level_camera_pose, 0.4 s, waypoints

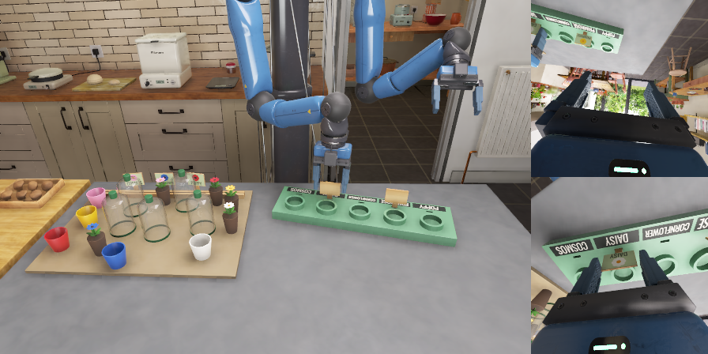R 161 527 857, -3 100 -9, 95 0 -30, 67. L 513 346 947, -18 67 -72, 97 0 -24, 94. Base. Camera 1487, -2 50 87, 100 4 0
R540632464497600491595500470067 L628587487482567428597500476094 B500500500

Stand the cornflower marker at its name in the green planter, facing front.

R540629464
